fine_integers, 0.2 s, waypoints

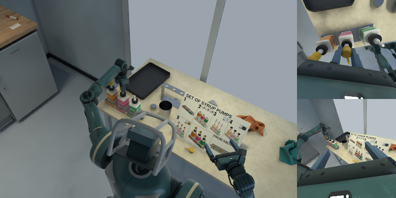R 320 -211 444, 64 73 -23, 75 -67 -3, 110. L 513 515 197, 0 1 -100, -42 -91 -1, 28. Base. Camera -378 -313 1420, 55 39 -74, 58 -81 1
31989,-21128,44389,-19402,-8392,-15200,11000,51262,51462,19681,-30609,6706,83,2779,0,0,0

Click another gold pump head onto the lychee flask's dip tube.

32013,-21092,44372,-19405,-8395,-15195,11000,51223,51456,20231,-30617,6851,220,1964,14,4,-2
